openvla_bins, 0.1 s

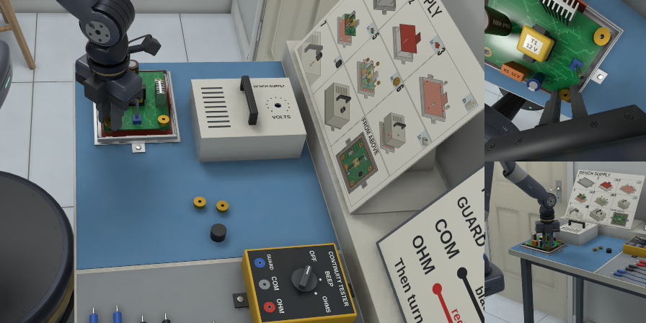R -238 -76 1167, -13 65 75, 82 50 -29, 19. Base. Camera 886, 13 -65 -74

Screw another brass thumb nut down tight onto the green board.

128 128 128 122 157 161 1 128 128 128
